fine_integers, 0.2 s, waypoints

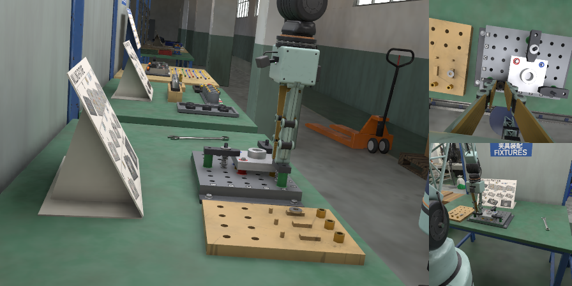R 650 190 94, 0 0 -100, 0 -100 0, 25. Camera 944 1317 351, -12 -97 -22, -99 10 10
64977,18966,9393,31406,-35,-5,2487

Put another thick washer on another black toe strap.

64979,18967,9293,31397,-35,-24,3314
